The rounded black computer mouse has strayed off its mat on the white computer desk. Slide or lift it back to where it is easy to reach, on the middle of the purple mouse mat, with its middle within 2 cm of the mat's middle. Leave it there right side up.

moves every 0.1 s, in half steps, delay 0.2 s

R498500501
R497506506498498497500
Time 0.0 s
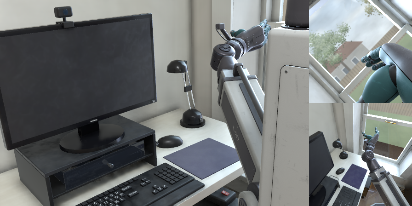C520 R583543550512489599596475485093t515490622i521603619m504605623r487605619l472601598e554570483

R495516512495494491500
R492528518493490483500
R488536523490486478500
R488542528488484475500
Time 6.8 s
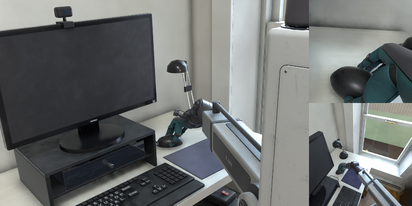C520 R509651559453588500484492598057t516511622i521582623m504585623r487582620l472580607e545612508

R509480495500496500500
R505488497
hold
hold
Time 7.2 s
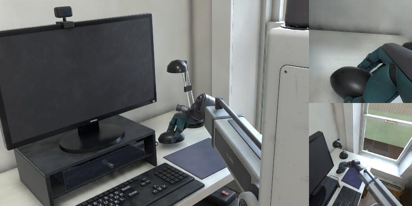C520 R511647558453588499481491598057t516511623i521582623m504585623r487582619l472579607e547608508

hold
R511490491500498500500
R526480480500494500500
R544480465500490500500t500542486
R559490454500488500500
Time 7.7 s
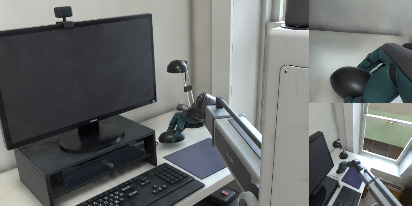C520 R512646557453588499481491598057t516511623i521582623m504585623r487582619l472579607e548607507

R569496443500488500500
R575502438500486500500
R577506437500486500500
R576510439498486501500
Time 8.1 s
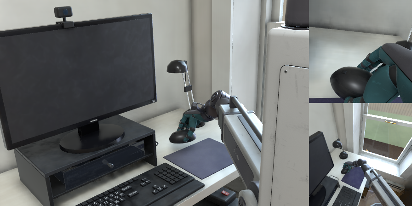C520 R522643549453588496475491596057t516511623i521582623m504585623r487582619l472579607e559605499

R563522449497488499500
R543532463496490498500
R525536479496492498500
R511532491497494499500
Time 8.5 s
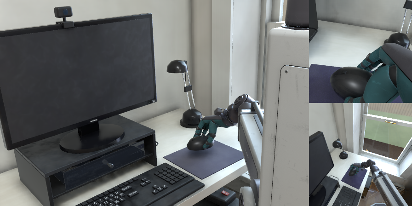C520 R539645535453588492465490593057t515511623i521582623m504585623r487582619l472579607e573607490

R504524500
R501516502
hold
hold
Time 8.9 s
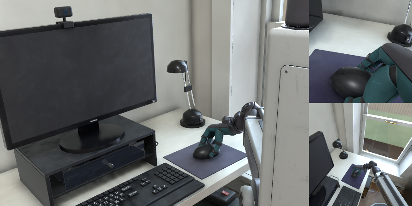C520 R543651532454588488461492592057t515511623i521582623m504585623r487582619l472579607e576612489

hold
Rt499533491i500482498m500488498r501494500
R500502500t499512499i500494500m500496500r500498500
Rt500499500i500501500m500501500r500501500
Rl500501500
Rm500501500r500501500l500502500
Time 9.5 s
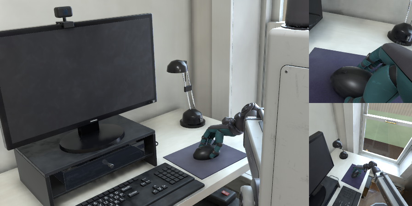C520 R543652532454588488461492592059t516510623i521583623m504586623r487583619l472579607e577612489

Rt499500500i500501500r500501500
Rt500498500i500502500m500503500r500503500l500504499
Rt499495500i500505500m500505500r500504500l500506498
Rt499496499m500504500l500508498
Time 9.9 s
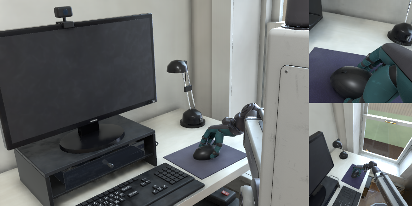C520 R543652532454588488461492592062t516509623i521585623m504587623r487585619l472581607e577612489

Rt499499499m500501500
R498500501t500500499i500501500r500502500l500504499
R501492502t500497500i500504499m500503500r500505500l500505498
R503482501t500493500i500507498m500507500r500508500l500506497
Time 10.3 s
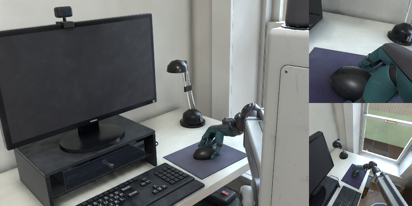C520 R543652532454588488461492592070t515505622i521589623m504591623r487588619l472589604e577612489

R508466498500498500500t500490500i500510498m500510500r500507500l500508497
R515452494r500506500
R523438489m500503500r500505500
R526430485i500501500
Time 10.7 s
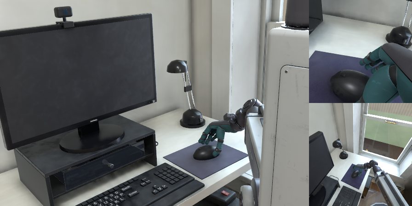C520 R544647531454588488460492591085t515498622i521597621m504599623r487596620l472596601e577609489

R525432483
R520442486
R515456489
R510468494
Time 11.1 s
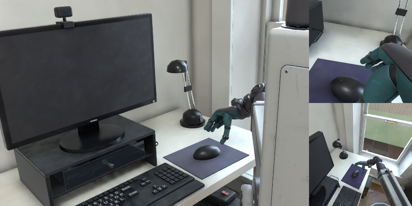C520 R550633528454588488460491591089t515495622i521599620m504600623r487600620l472598600e582598486

R505486497
hold
R498500501
R498500501
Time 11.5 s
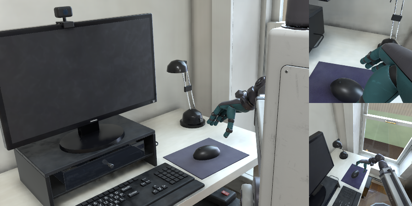C520 R552627527454588488460492591089t515495622i521599620m504600623r487600620l472598600e584593485

hold
hold
hold
hold
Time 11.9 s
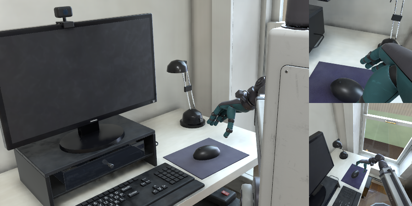C520 R552627527454588488460492591089t515495622i521599620m504600623r487600620l472598600e584593485

hold
hold
hold
hold
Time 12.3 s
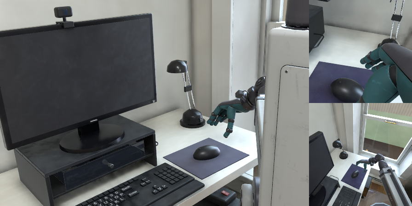C520 R552627527454588488460492591089t515495622i521599620m504600623r487600620l472598600e584593485

done
